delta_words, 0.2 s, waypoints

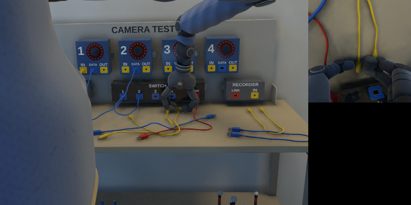R 88 485 1424, -10 98 15, -96 -13 23, 23, tips 0 -24 158, 15 22 160, -15 21 160. Camera 1294, -1 30 95, 100 3 0

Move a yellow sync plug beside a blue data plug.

R down 6 tipaway 0 open 1t500500500i500500500m500500500
